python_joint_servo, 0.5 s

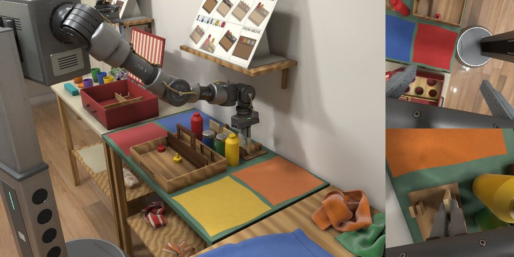R joints 39 18 11 41 3 -82 84, 589 -526 73, -4 -12 -99, -96 29 1, 5. L joints 129 8 -111 124 -46 22 -78, 372 16 458, -5 -17 -98, -95 30 0, 110. Torso joints 904. Base. Camera -640 -1296 842, 68 59 -44, 64 -77 -3
right.servo_j([0.676, 0.319, 0.186, 0.714, 0.056, -1.439, 1.458])
right.gripper.move(0.005)
left.servo_j([2.243, 0.147, -1.929, 2.162, -0.803, 0.388, -1.356])
left.gripper.move(0.110)
torso.move(0.904)
base.move(0.000, 0.000, 0.000)

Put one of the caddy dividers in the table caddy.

right.servo_j([0.660, 0.320, 0.191, 0.787, 0.061, -1.498, 1.451])
right.gripper.move(0.000)
